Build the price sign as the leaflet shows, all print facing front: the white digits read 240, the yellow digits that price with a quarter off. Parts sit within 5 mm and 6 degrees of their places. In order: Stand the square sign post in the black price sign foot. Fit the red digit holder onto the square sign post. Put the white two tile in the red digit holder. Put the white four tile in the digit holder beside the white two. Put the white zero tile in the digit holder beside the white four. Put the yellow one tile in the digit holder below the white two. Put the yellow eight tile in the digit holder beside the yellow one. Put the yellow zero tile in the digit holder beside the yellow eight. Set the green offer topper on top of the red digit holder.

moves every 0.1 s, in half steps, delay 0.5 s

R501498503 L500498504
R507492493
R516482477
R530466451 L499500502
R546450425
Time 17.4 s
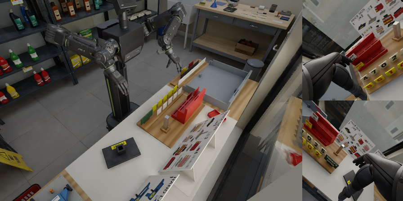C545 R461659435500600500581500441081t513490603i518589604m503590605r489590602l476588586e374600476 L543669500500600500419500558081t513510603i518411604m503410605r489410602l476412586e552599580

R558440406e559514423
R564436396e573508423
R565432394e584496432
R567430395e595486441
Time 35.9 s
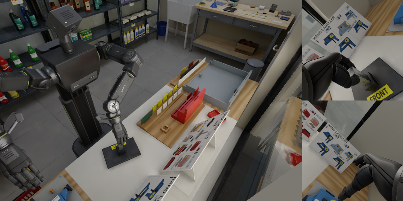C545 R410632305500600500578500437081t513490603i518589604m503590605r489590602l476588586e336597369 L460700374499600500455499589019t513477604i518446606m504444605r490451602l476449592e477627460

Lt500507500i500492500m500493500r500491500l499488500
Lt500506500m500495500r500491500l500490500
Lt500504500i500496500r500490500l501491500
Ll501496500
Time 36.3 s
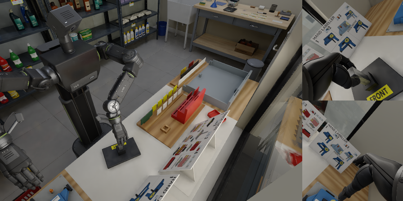C545 R410632305500600500578500437081t513490603i518589604m503590605r489590602l476588586e336597369 L460700374499600500455499589023t512479605i518444606m504443605r490450602l476448592e477627460

hold
Lm499500500
L500488504
L500468504
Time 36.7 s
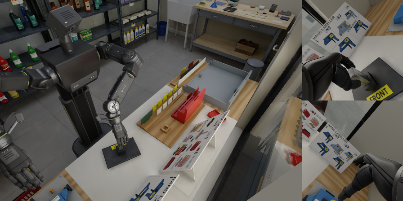C545 R410632305500600500578500437081t513490603i518589604m503590605r489590602l476588586e336597369 L460700374499600500455499589035t512485604i518436606m504437605r490441602l476437592e477627460

L505446506
L511434510
L536440526500496500500e516462532
L567460547497492499500e532468552
L597480566497490497500
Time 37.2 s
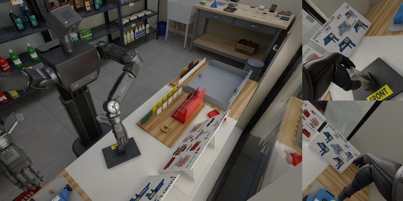C545 R410632305500600500578500437081t513490603i518589604m503590605r489590602l476588586e336597369 L460700374499600500455499589036t512485604i518436606m503437605r490436602l477434592e477627460

L616490578497488497500
L622494583497488497500
L623496585499488498500e547498591
L622496583498488496500e540500590
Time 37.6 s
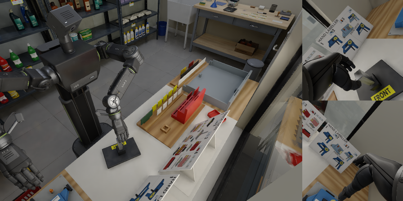C545 R410632305500600500578500437081t513490603i518589604m503590605r489590602l476588586e336597369 L462691375499600500454499589036t512485604i518436606m503437605r490436602l477434592e479622463

L622496583498488496500e533500588
L622494583497486497500e528504588
L622496583497486497500e524508583
L623496585497486497500e521512581
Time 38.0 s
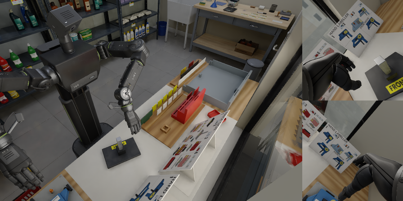C545 R411632305500600500578500437081t513490603i518589604m503590605r489590602l476588586e336597369 L479688386501600498449502586036t512485604i518436606m503437605r490436602l477434592e487619477

L623496585496488495500e516512576
L622494583496488495500e512512571
L622494583496488495500
L622492583496486495500e509530564
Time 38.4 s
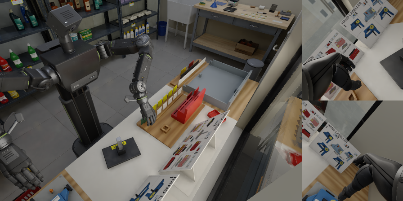C545 R410632305500600500578500437081t513490603i518589604m503590605r489590602l476588586e336597369 L500688400503600497443504582036t512485604i518436606m503437605r490436602l477434592e493619492

L622494583496486495500
L622492583496486495500
L622492583498488496500
L622490583498488496500
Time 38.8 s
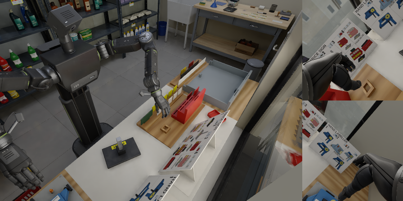C545 R410632305500600500578500437081t513490603i518589604m503590605r489590602l476588586e336597369 L520687413505600494437507578036t512485604i518436606m503437605r490436602l477434592e496621506

L622490583498486496500
L622490583497486497500e505524502
L622490582497486497500e505526491
L612490575497488497500e504526481
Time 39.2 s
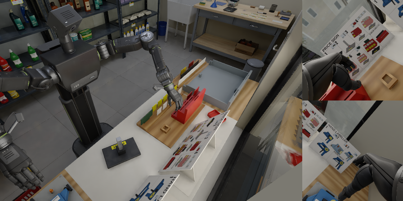C545 R410632305500600500578500437081t513490603i518589604m503590605r489590602l476588586e336597369 L540686427507599493432510573036t512485604i518436606m503437605r490436602l477434592e497625516

L595494565498490496500
L569502546498492496500
L539512529
L516516512
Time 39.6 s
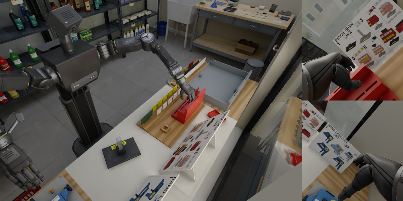C545 R411632305500600500578500437081t513490603i518589604m503590605r489590602l476588586e336597369 L561685440509599492427512567036t512485604i518436606m503437605r490436602l477434592e497630520

L504512505
hold
hold
hold
